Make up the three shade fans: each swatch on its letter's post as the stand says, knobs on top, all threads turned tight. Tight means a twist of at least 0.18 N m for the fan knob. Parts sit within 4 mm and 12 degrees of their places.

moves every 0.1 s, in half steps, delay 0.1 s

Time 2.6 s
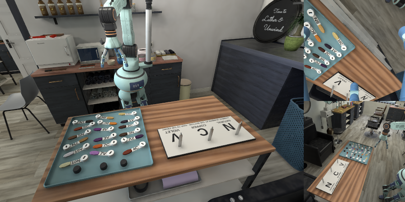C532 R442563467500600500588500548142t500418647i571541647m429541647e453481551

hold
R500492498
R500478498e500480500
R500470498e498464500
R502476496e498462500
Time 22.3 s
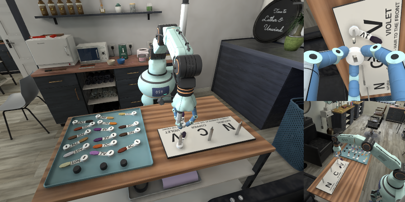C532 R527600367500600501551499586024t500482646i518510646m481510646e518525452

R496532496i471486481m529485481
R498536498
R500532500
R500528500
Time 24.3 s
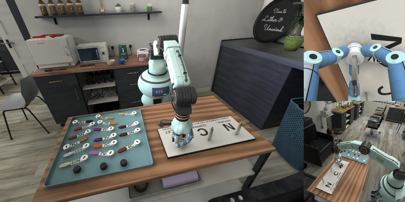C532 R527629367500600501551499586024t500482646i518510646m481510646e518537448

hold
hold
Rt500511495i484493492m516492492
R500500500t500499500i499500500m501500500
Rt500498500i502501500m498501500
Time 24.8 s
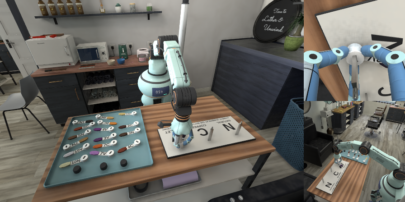C532 R527630367500600501551499586024t500482646i518510646m481510646e518537448

R500496500t500496500i504502500m497502500
R500480500t500493500i506503500m495503500
R500460500500504500500t500492500m495503500
R500438500500518500500t500495500m498502500
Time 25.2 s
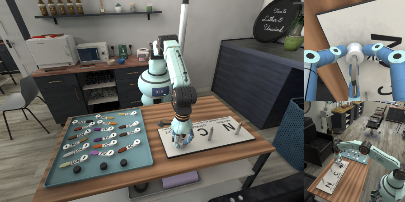C532 R527628367500600501551499586033t500477646i521512646m478512646e518536448

R494428503500534500500
R472430521500546502500
R445446540500554500500
R428480555500558500500
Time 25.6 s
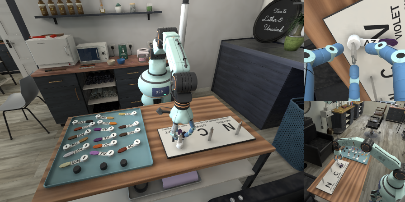C532 R524614369500600500569500573041t500472646i525514647m475514647e517526452

R419512562502560500500
R414528565502560500500
R415530563500558500500
R417530563500558500500
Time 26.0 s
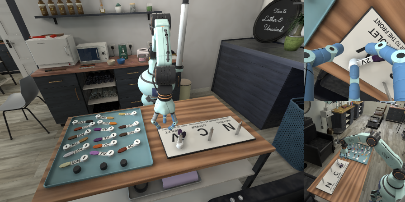C532 R507614382500600500594500535041t500472646i525514647m475515647e509512459

R417530563502558500500
R417532563502558500500
R417532563502558502500
R421530560502556502500
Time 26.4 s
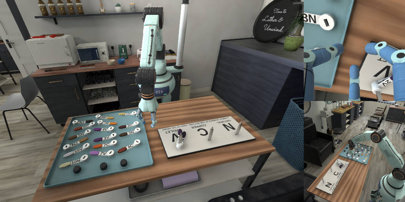C532 R489621396501600500600499492041t500472646i525514647m475515647e500506464

R426526556500552500500
R441520546500542500500
R458516534502530500500
R478508516502514500500
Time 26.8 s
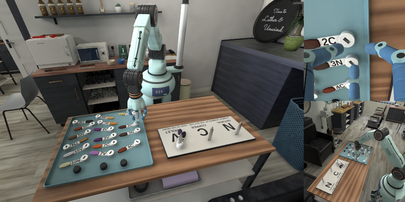C532 R474626408501600500589499455041t500472646i525514647m475515647e493503468

R494502503
R500500500500500502500
hold
hold
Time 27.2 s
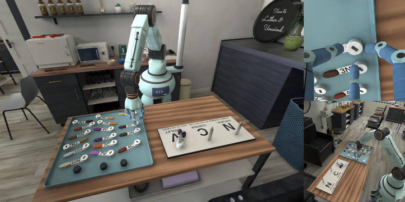C532 R471628410500600500586500449041t500472646i525514647m475515647e491503468

R502512500
R502524500
R500526500
R500524500
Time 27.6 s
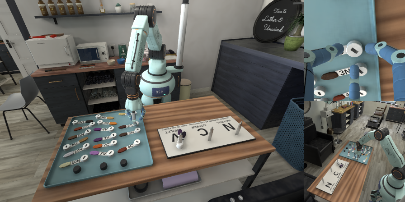C532 R471630410500600500586500449041t500472646i525514647m475515647e491505467

R500518500
R500512500
R500506500
hold
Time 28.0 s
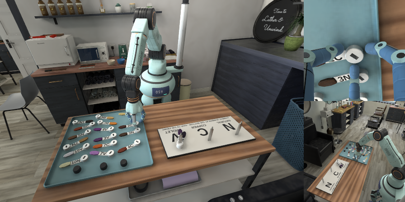C532 R471634410500600500586500449041t500472646i525514647m475515647e490507465

hold
Rt500504501i496498500m504497500
hold
Rt500504500i496498500m504497500
Rt500506500i495497500m504498500
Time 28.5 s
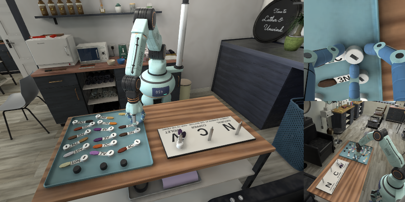C532 R471634410500600500586500449035t500475647i522513647m478513647e490507465

Rt500506500m504498500
Rt500505500i495497500m504498500
Rt500504498i494497498m505497498
Rt500513494i483490491m516490491
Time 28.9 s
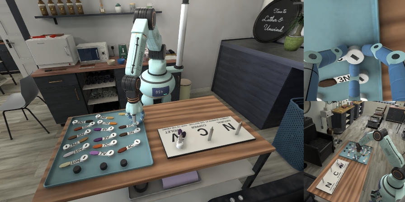C532 R471634410500600500586500449028t500479647i519511647m481511647e490507465

Rt500521488i474485482m526485483
Rt500523487i471483480m528484481
R500496500i472484481
R500478500
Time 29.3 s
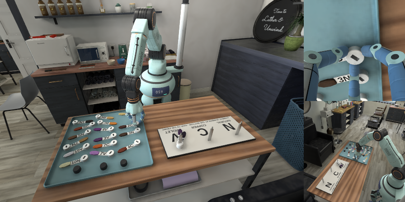C532 R471634410500600500586500449024t500481646i518511646m482510646e490507465

R502460498500502500500
R515450496500512500500i473483481
R531448489500524500500
R554454480500538500500
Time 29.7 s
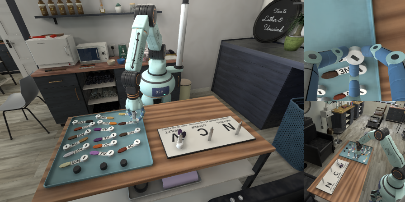C532 R472627410500600500584500446024t500481646i517511646m482510646e492503468

R575462472500552498500
R588470467500562498500
R598474464500570500500
R603476463500572500500
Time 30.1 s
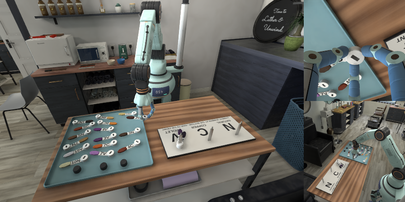C532 R487618404500600500559500420024t500481646i518511646m482510646e500500470

R600476465500570498500
R603474463500570498500
R600474465500570498500
R601474463500570500500
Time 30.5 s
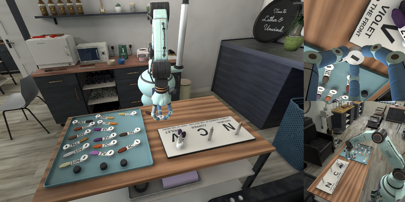C532 R510613396500600500510500401024t500481646i518511646m482510646e510502468

R603476463500570500500
R600476465498570498500
R602476465498572498500
R600476465500570500500
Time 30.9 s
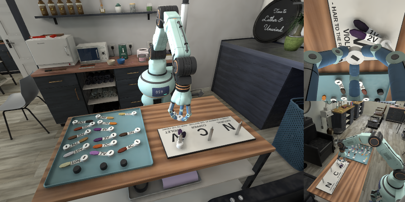C532 R532607387500600500458500409024t500481646i518511646m482510646e520506465

R601476463500570500500
R596476464498568498500
R588478469498560498500
R571482475500550500500
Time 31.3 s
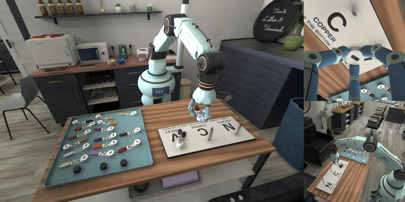C532 R553602379500600500419500442024t500481646i518511646m482510646e530516460

R550488481500536500500
R525494489500518498500
R508498497498506498500
hold
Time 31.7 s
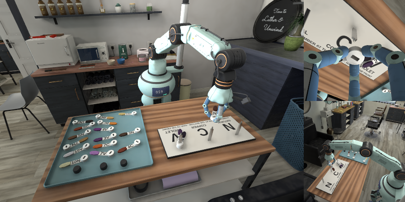C532 R565599375500600501406500466024t500481646i518511646m482510646e536526456

hold
R500518500t500521489m528486482
R500536500
R500542500
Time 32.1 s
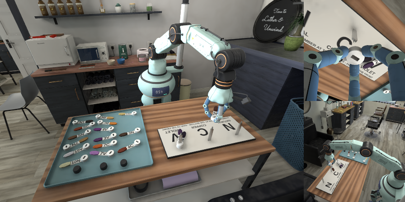C532 R565600375500600500406500467024t500481646i518511646m482510646e536525457

R500536500
R500530500
R500524500
R500518500
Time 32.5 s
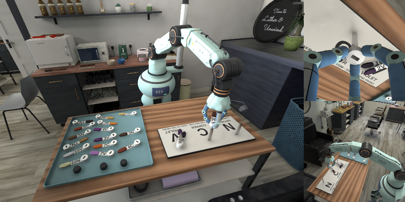C532 R565608375500600500406500466024t500481646i518511646m483511646e537527456

R500514500
R500512500
R500512500
R500514500
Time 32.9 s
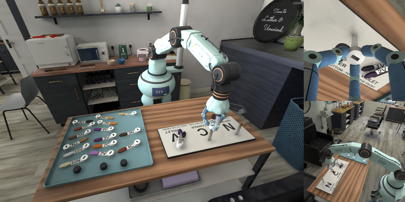C532 R565612375500600500406500466024t500481646i518511646m483511646e537529455

R500518500
R500528500
R500536500
R500540500
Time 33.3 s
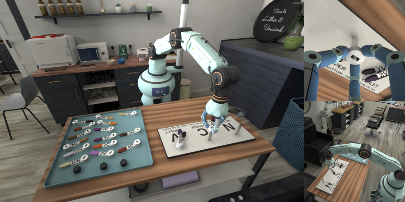C532 R565616375500600500406500466024t500481646i518510646m483511646e537530454

R500540500
R500540500
R500540500
R500540500
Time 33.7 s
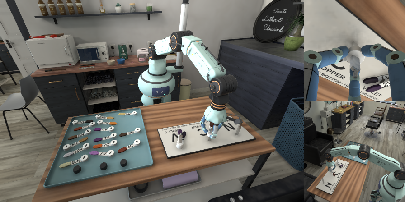C532 R565625375500600500406500466024t500481646i518510646m483511646e538534453

R500538500
R500526500
R500512500
hold
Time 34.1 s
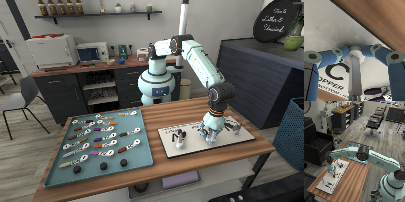C532 R565632375500600500406500466024t500481646i518510646m483511646e538538452

R500502500i471484480m527484482
hold
hold
R500500500t500511495i485491492m515492493
